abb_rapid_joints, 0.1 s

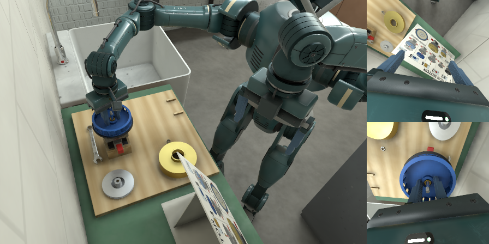R joints 95 46 -92 77 93 -93 126, 545 -298 171, -1 0 -100, 100 -8 -1, 28. L joints 139 22 -118 74 -46 98 -136, 470 134 413, 0 0 -100, 0 100 0, 110. Torso joints 433. Base. Camera 866 233 839, -52 -40 -75, -66 74 6
T_ROB_R: MoveAbsJ [94.5,45.6,-91.6,77.1,92.7,-92.7,126.3], vmax, fine, tool0;
T_ROB_R: g_MoveTo 28.0;
T_ROB_L: MoveAbsJ [139.4,22.1,-117.9,74.4,-45.7,97.9,-135.9], vmax, fine, tool0;
T_ROB_L: g_MoveTo 110.0;
Set_torso [433.0];
Set_base [0.0,0.0,0.0];

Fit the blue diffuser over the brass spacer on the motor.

T_ROB_R: MoveAbsJ [94.5,45.6,-91.6,77.1,92.7,-92.6,126.4], vmax, fine, tool0;
T_ROB_R: g_MoveTo 40.0;
